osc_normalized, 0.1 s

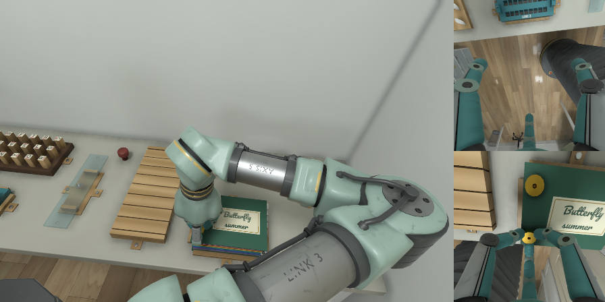R 285 -374 67, 0 0 -100, -76 -65 0, 18, tips 0 -17 146, 14 9 146, -15 8 146. L 399 270 330, 0 0 -100, 0 -100 0, 142, tips 0 82 147, 71 -41 147, -71 -41 147. Base. Camera 13 -316 595, 65 -26 -71, -32 -94 5

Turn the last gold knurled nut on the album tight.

[-0.003, 0.003, -0.001, 0.001, 0.000, -0.313, 0.95, 0.000, 0.000, 0.000, 0.007, -0.004, 0.004, 0.000, 0.000, 0.000, 0.000, 0.000, 0.000, 0.000, 0.000, 0.000, -1.00, 0.000, 0.000, 0.000, 0.000, 0.000, 0.000, 0.000, 0.000, 0.000, 0.000, 0.000, 0.000]
